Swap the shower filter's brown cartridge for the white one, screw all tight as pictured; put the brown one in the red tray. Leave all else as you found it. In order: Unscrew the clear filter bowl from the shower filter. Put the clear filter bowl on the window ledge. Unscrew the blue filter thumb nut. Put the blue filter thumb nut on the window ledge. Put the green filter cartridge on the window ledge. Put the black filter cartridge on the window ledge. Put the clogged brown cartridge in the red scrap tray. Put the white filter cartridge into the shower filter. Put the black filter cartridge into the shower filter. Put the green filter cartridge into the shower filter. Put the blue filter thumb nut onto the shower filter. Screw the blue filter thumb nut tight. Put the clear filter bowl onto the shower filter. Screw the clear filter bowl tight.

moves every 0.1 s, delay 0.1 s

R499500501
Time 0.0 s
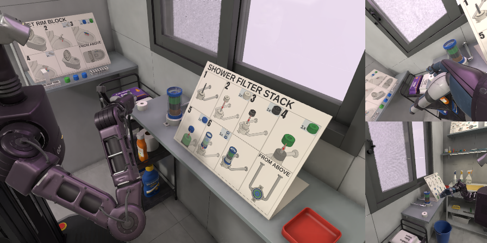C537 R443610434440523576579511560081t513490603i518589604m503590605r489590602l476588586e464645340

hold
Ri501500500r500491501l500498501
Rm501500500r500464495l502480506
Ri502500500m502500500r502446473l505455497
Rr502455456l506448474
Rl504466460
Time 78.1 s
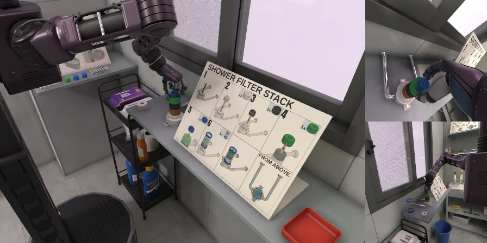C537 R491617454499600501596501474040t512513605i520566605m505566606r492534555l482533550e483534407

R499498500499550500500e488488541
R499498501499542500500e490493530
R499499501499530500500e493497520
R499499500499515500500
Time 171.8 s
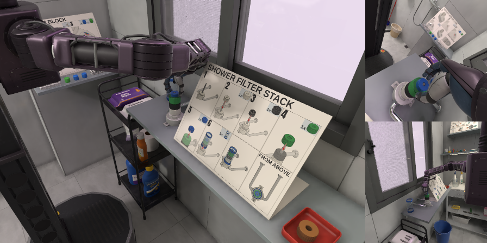C537 R492617454500600501426500567036t513515604i520563605m505564605r492534555l482532550e482556384

R498499500t500504500i500495500m500495500
R498499500i500495500m500495500
R499499500500501500500t500503500i500495500m500495500
Rt500504500i500495500m500495500
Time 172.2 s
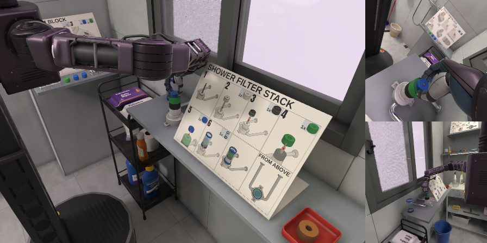C537 R492616454500600501426499567027t513518604i520558605m505558605r492534555l482532550e482556384

Rt500502500i500499500m500498500
R499500500500501500500t501507499i499497499m500497498r500500499l500501499
Rt501513497i499495498m500494497r500500497l501500498
R499500500500506500500i499494498
R499500500499518499500t501513497i499492498m499492498l501500498
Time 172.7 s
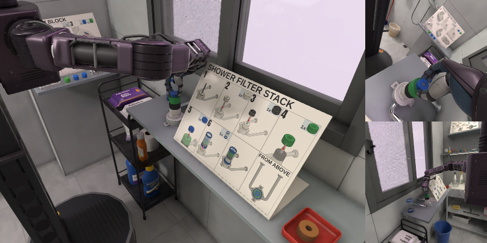C537 R492617454500600501427499569024t513520604i520557605m506557605r492534554l482533549e482556383

R499499500499531499500r500500498l501500498
R499500500500542500500r500500498
R500500500500546500500r500500498l500500498
R499500500500544500500e491484482
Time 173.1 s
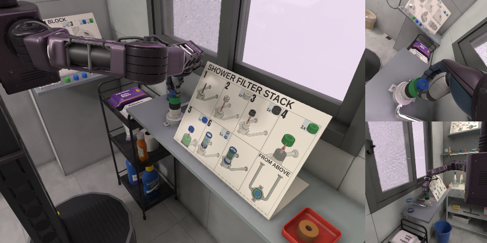C537 R492617454500600500460501592023t513520604i520556605m505557605r492534552l483533546e480555375

R499500500501541500500r500500498l500500498
R498500500501539500500e495501490
R498500500500539500500
R499500500500542500500r500501498l500501499
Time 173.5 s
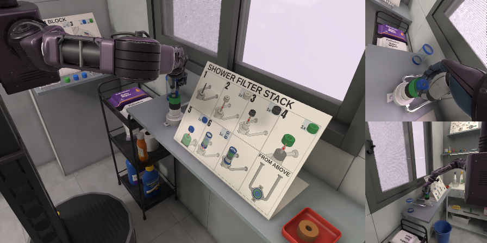C537 R492617454500600500519500598023t512521604i520556605m505557606r492533549l482533544e477552369

R499500500500546500500
R499500500500550500500
R499500500500552500500
R499500500500551500500
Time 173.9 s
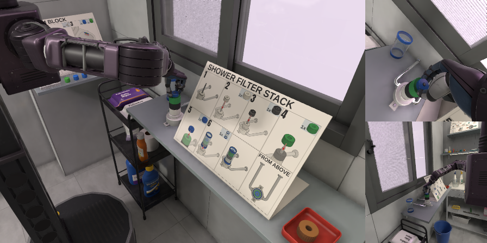C537 R492617454499600500575500566023t512521604i520556605m505557606r492534548l482534543e479555373

R497500501499545500500
R497500501498539500500e509447558
R498500500498538500500e501440564
R499500500498543500500e494451564
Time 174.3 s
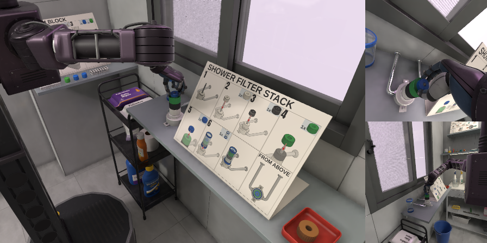C537 R492617455499600502600501507023t511521604i520556605m505557606r492534548l482534543e483546391

R499499499498549500500e490465561
R499499499498552500500e488477554
R499500500499550500500e489487542
R498499500499543500500e491494532
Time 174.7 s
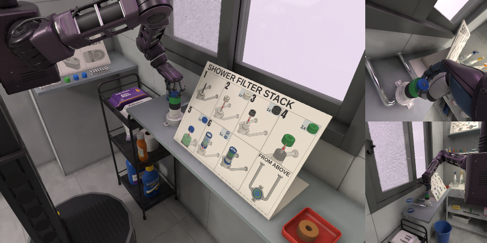C537 R492617454500600501583501444023t512521604i520556605m505557606r492534548l482534543e480531415

R498499500499533500500e493497522
R498500501500518500500
R498499501500506500500
hold
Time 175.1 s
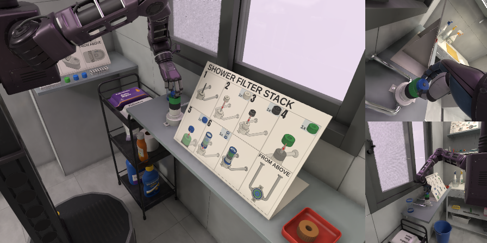C537 R492617454500600500547500412023t512520604i520556605m505557606r492534548l482534543e477529425

hold
hold
Rt503512497i499494498r500501500l500501500e498497503
Rt501505499i499497499m500497499
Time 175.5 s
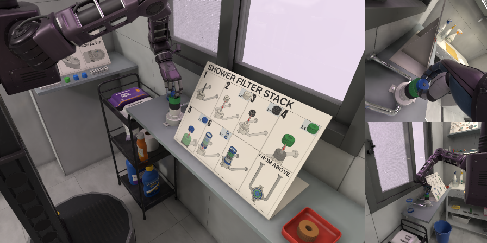C537 R492617454500600500547500412023t512520604i520556605m505557606r492534548l482534543e477529425

R498500501500499500500t500499500i500501500m500501500r500499500l500499500e497495504
R498500501500497500500t500497500i500502500m500503500r500499500l500499500e497495503
R498499500500486500500t500495500i500504500m500504500e499495497
R499499500500473500500t500492500i500508500m500508500r500500502l500500501
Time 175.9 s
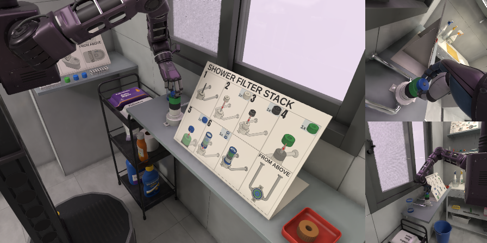C537 R492617454500600500551500414028t512519604i520558605m505559606r492534548l482533543e476527427

R499499500500461500500t500495500i500508500r500501504l501499504e504496480
R499500499500453500500i500505500m501504499r500500504l500500503e507500470
R499500499500450500500l500500503e509504460
R498500500500449500500r500500502l500500501e511512450
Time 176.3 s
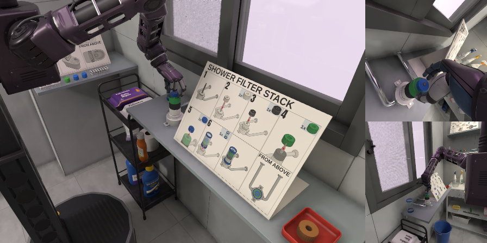C537 R492617454499600500590501457040t512513604i520566605m505566605r492534552l482533546e477526419

R498499501501448500500l500500501e511525437
R498499501501449500500r500500502l500500501e508535427
R499500500501449499500l500500501e500540428
R500500499501449499500r500500502l501500503e492539434
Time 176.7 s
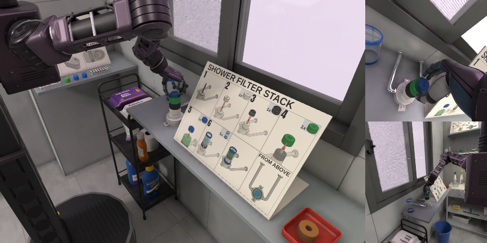C537 R492617455499600500595501530040t512513604i520566605m506566605r492534554l482533548e482534395

R500499499501450500500e488534445
R500499500500452500500e489523462
R500500500501457500500
R500500501501462500500
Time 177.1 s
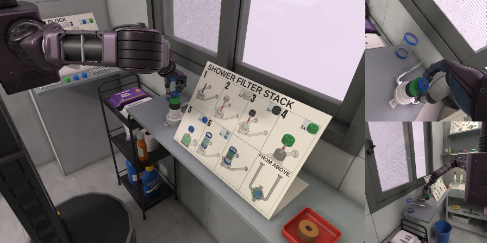C537 R491617454500600499552501585040t512513604i520566605m506566605r492534555l483533550e478547373

R501499501501465500500e498499496
R501499501501466500500e500508498
R500500501500466500500e502517500
R500500500500465500500e504522504
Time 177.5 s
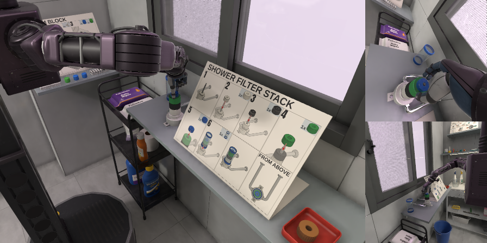C537 R492617454500600500504500600040t512513604i520566605m506566605r492534555l483533550e477548371

R499500500500460500500
R498499501501454500500
R498499502501455500500
R498500502500462500500
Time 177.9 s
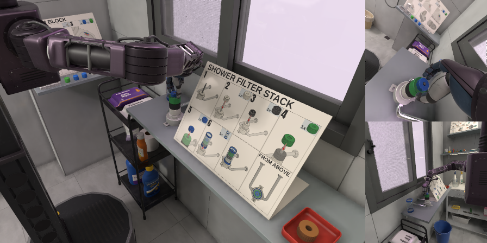C537 R492617454500600500447500585040t512513604i520566605m506566605r492534555l483533550e480555376

R499500501500477500500
R499499500
hold
hold
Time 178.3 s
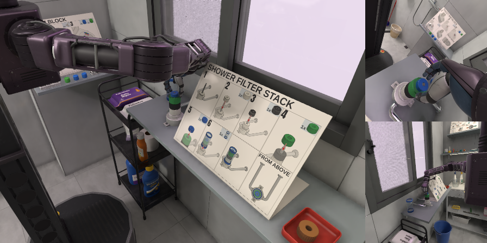C537 R492617454499600501426499567040t512513604i520566605m506566605r492534555l483533550e482557384

hold
hold
Rt500505500i500495500m500496500
hold
Ri500495500m500496500
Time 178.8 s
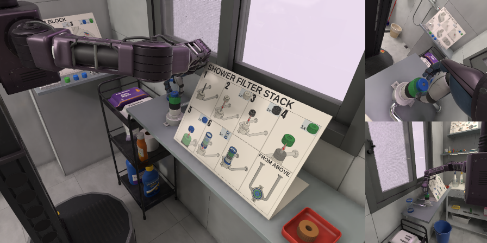C537 R492617454500600501426499567036t512515604i520564605m506564605r492534555l483533550e482557384

R499500500500501499500t500504500i500495500m500496500
Rt500504500i500495500m500496500
R498500500500501500500i500495500m500496500
Rt500504500i500499500m500496500
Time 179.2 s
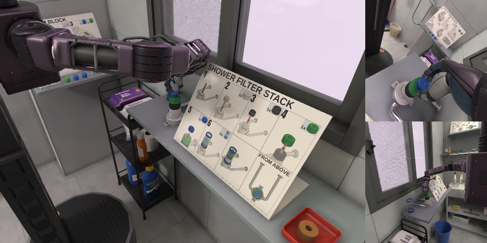C537 R492617454500600501426500568027t512519604i520558605m506559605r492534555l483533550e482557383

Rt500499500m500496500
R499499501500501500500t501503500i500498500m500499500
R499499501500503500500t501508498i499494499m500498499r500500499l500500498
R499500500500514500500t501511498m500497499r500500497e498495490
R499500500500527500500t501508498i499496499m500498499l500500498
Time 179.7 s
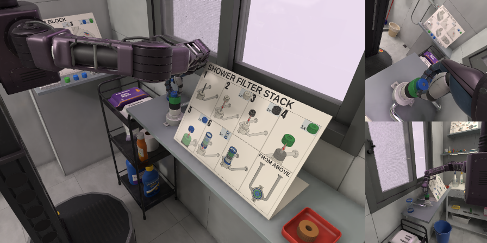C537 R492617454500600501428499569025t512520605i520557606m506557605r492534555l483533550e482557383

R499499500499539500500t501509498i499495499m500497499l500500498
R499500500500546500500r499500498l500500498
R499500500500546500500r499500498
R499500500500542500500t502510497i499493498m499496498r500500498l500500498
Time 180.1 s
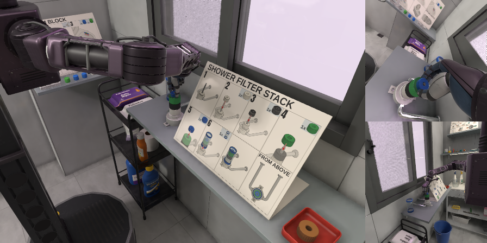C537 R492617454500600500472500596024t512521604i520557606m506557605r492534552l482533547e479555373

R498500500500540500500t502512497i499492498m499494498r500500498
R498500500500539500500r500500498l501501498
R499500501500540500500r500500498
R499500501500544500500r500501498l500501498
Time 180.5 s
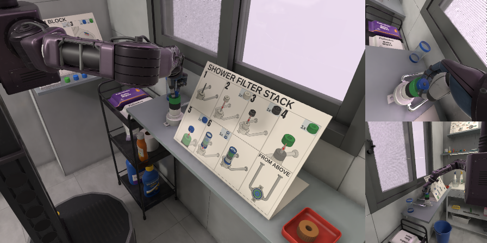C537 R492617454500600500530500595023t511522604i520557605m505557605r492534550l482533545e477553369

R499500501500548500500
R499500501500551500500e512503528
R499500501500552500500e514496540
R498500502499551500500e515474554
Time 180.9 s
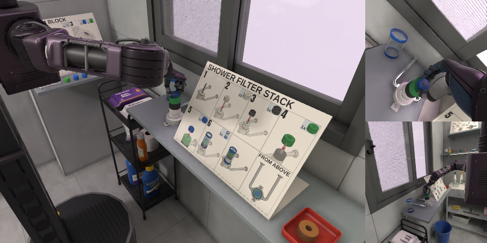C537 R492617454499600501582500557023t511521604i520557605m505557605r492535548l482534543e479555375

R498500501498549500500t504512497r500501499l500501499e510450566
R499500500498549500500e500441573
R500499499498551500500e492453569
R500499499498552500500e488469561
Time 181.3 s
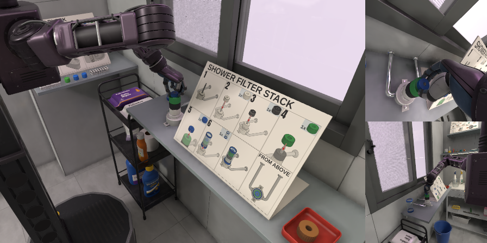C537 R492617455499600502599501489023t511522604i520557605m505558605r492535547l482535543e483539400

R499499500498552500500e488482551
R499499500499547500500e490491538
R499499500499541500500e492496529
R499499501499527500500
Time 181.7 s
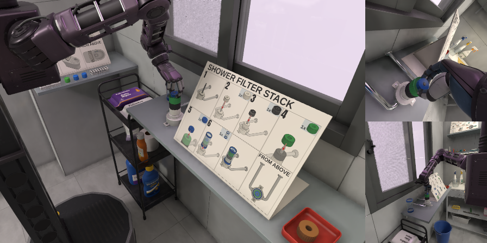C537 R492617454500600501567501426023t513521604i520557605m505557605r492536547l482535542e479530421

R499499501499512500500e497499509
hold
hold
Rt502512497m500496498
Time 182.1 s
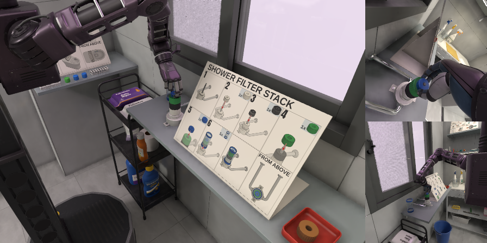C537 R492617454500600501547501412023t512521604i520556605m505557605r492536547l482535542e477529425

Rt501506499i499497499m500498499
Rt500499500i500501500m500501500e497496504
Rt500497500i500502500m500502500
R498499500500497500500t500496500i500504500m500504500e497495503
R498500500500486500500t501493500i500509500m500508500r500500501l500499502e498494499
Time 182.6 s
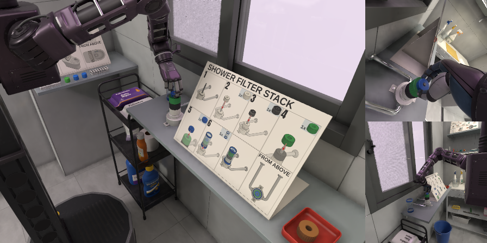C537 R492617454500600500548500412026t512519604i520558606m505558605r492536547l482535542e476528426

R499499500500473500500t501495500r500499503l500499503e501495490
R499499500500461500500i500505500r500499506l501498505e505498479
R498499500500453500500r500499505l500499503e507499470
R498500500500449500500i500499500l500500503e508503462
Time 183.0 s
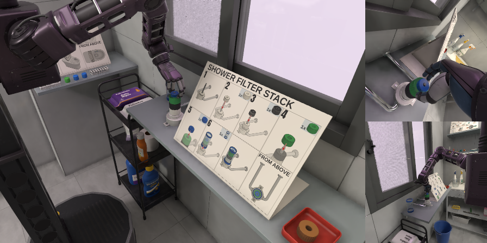C537 R492617454500600500575500434040t513514604i520566606m505566605r492535550l482534545e477526422

R498500500500448500500r500500502l500500502e510511451
R498500501500449500500m501500501e512526437
R498499500501449500500r500500502e508536427
R499499499501449500500l500500501e500540426
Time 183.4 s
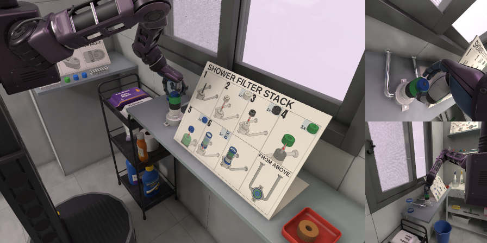C537 R492617455499600499600501502040t513513604i520566606m505566605r492534554l482533549e481531403

R500500499501449499500e492539434
R500500500501450499500e488534445
R500500500501451500500l501499501e488522461
R500499500501457500500
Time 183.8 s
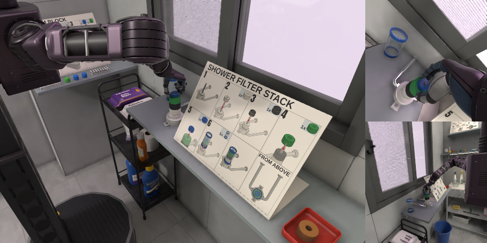C537 R491617454500600499572501570040t513513604i520565606m506566606r492534555l482533549e479546376

R500499501501464500500
R501500501500467500500e499499498
R501500501500467500500e501511500
R500500500500466500500e502517501
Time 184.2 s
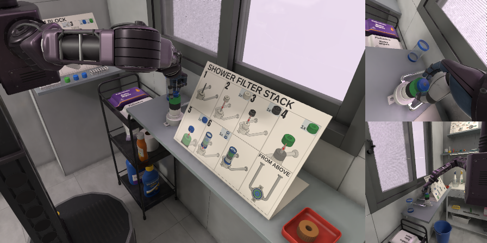C537 R492617454500600499523501597040t513513604i520565606m506566606r492534555l482532550e477547371

R499499500501465500500e503519503
R498499501501459500500
R498499501500454500500
R498499502500455500500
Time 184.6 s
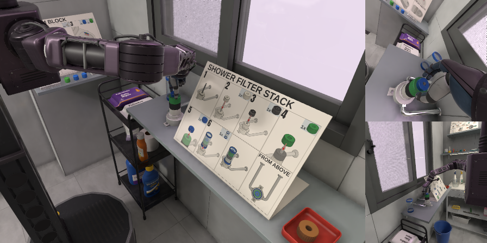C537 R492617454500600500472500596040t513513604i520565606m506566606r492534555l483532550e479554374

R499500502500462500500
R499500501500475500500
hold
hold
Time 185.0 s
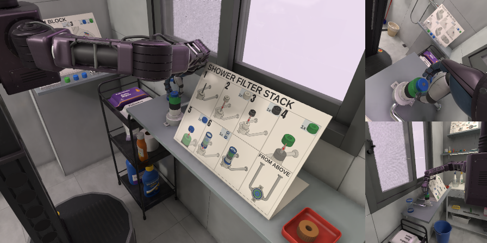C537 R492617455500600500427499568040t513513604i520565606m506566606r492534555l483532550e482557384

hold
Rt500503501i500496500m500496500
Rt500505501i500494500m500494500
R499499500500501500500
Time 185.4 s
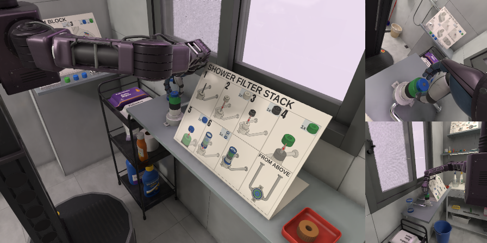C537 R492617454500600500426500567039t513514604i520565606m506565606r492534555l483532550e483557384

Rt500505500i500494500m500494500
Rt500506500i500494500m500494500
R499499500500501500500i500494500m500494500
Rt500502499i500498499m500498499
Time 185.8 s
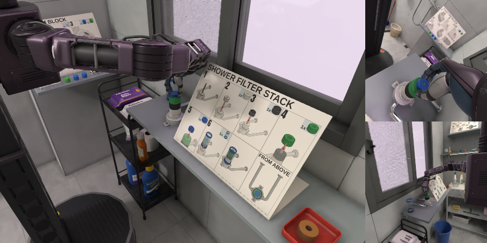C537 R492617454500600500426500567026t513519605i520558606m506558606r492534555l483532550e482557384

R499500500t500507498i499496499m500497498l500500499
R499500500500501499500t501512496i499494498m499495497r500500498l500500498
R499499500500503499500t501516496i499492498m499493497
R499499500500514500500t501514497r500500498l501500498
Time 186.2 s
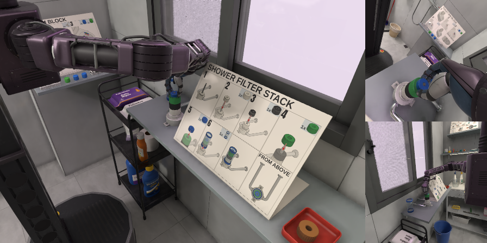C537 R492617454500600500427500568024t513520604i520557606m506557605r492534555l482532549e482557384

R499499500500528500500r500500498l501500498
R499499500500540500500t501511497i498493498m500494498r500500498
R499500500500547500500i498494498r500500498l500500498
R499500500500546500500t501512497i498493498m500493498r500500498l500500498e490488479
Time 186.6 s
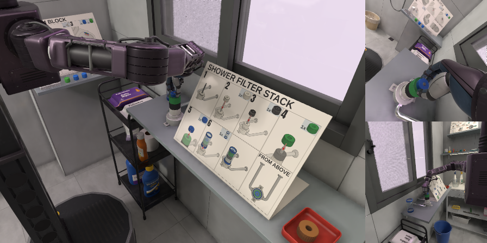C537 R492617454500600500456500590023t513521604i521557605m505557605r492534552l483533547e480556376

R499499500500542500500t501513497i499492498r499500498
R499499500500540500500r499500498l500500498
R498500500500540500500r500500498l500501498
R499500500500540500500r500501498
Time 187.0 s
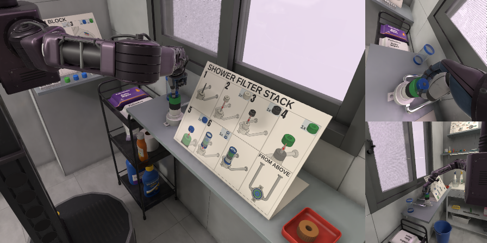C537 R492617454500600499517501599023t512521604i520557605m505557605r492534550l483533545e477552370

R499499500500543500500
R499499500500548499500
R499499501500552499500
R499499501500554500500
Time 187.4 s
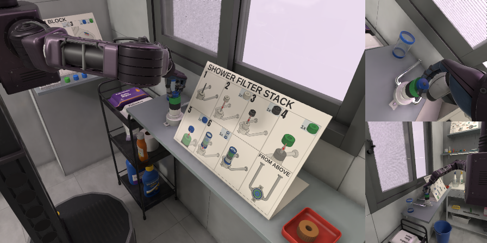C537 R492617454499600500572501570023t512521604i520557605m505558605r492535548l482534544e478554372

R498500502500551500500
R498500501500545500500e509444563
R499499499499542500500e500438566
R499499499498546500500t505513497m500491497r500501499l500501499e493453563
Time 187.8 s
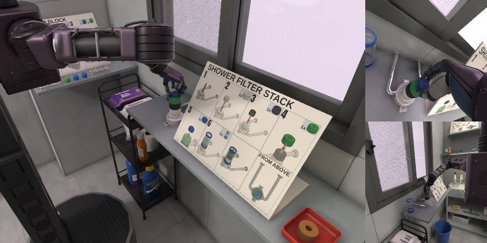C537 R492617455499600502600500506023t510521604i520556605m505558605r492535548l482534544e484546393

R499499499498550500500e489467560
R498499499499547500500e486474551
R498499499500540500500e486480541
R498498500500525500500t506513496l500501500e490488525
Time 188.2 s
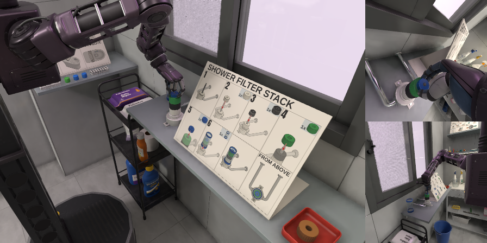C537 R492617454500600501582500443023t511521604i521556605m506558605r492536547l482534543e480530417

R498498500500511500500
Rt508513497
hold
Rt508515496i498492498
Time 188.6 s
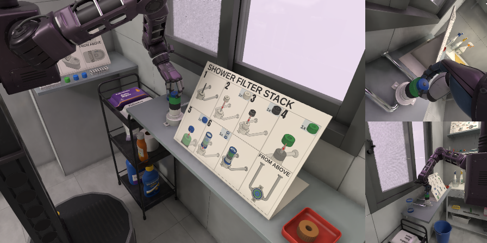C537 R492617454500600501567500426023t510521604i521556605m506557605r492536547l482535543e477527423

R498499500499505500500t508519494i497490497m499490496e498498505
R498499500499512500500e496497509
R498498500500517500500t508520494m499490496
R498498500500517500500
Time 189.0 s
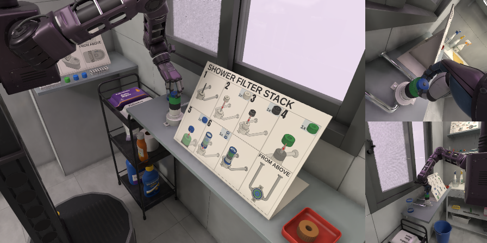C537 R492617454500600500561500421022t511522604i520556605m506557605r492536547l482535543e476527425

R498499500500512500500
hold
hold
R498499500500505500500
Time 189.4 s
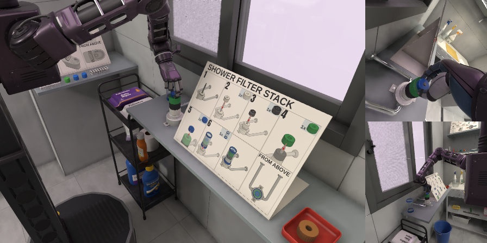C537 R492617454500600500548500412022t511522604i520556605m505557605r492536547l482535543e476528426

R498499500500509500500t509522492i498488496m499488495
R498498500500511500500t509523492e498499505
R498498500500511500500
R498498500500507500500i497488496
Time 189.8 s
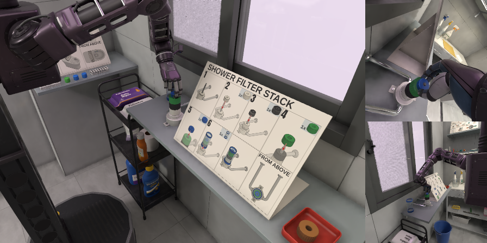C537 R492617454500600500539500408022t511522604i521555605m505557605r492536547l482535543e476528428

Rt510523492
hold
R497499499500501500500
hold
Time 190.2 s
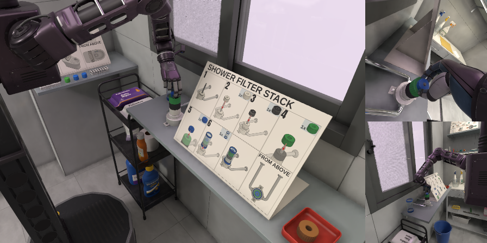C537 R492617454500600500534500406022t511522604i520555605m505557605r492536547l482535543e476528428

Rt508518495i498490497m500491497
R498498500t503506499i499497499m500497499
Rt500499500i500501500m500501500
R498499500500500500500t500497500i500503500m500503500
R498499500500498500500t501495500i500505500m500505500
R498499500500488500500t502491500i499509500m500509500r500500503l500499503
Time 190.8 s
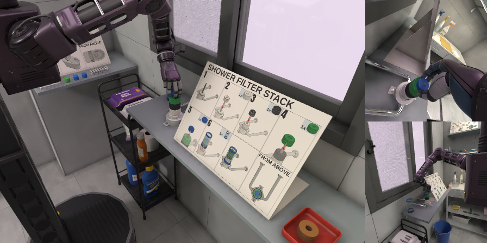C537 R492617454500600500533500406026t510520604i521558605m505559605r492536547l482535543e476528428

R499499500500477500500t502493500i499509500m500506500r500499503
R499499500500467499500t501496500i499505500m500503500r500498506l501498505
R499499500500460499500i500501500r500500503l500499502e503495482
R498499500500457500500r500500503l501498503e506499475
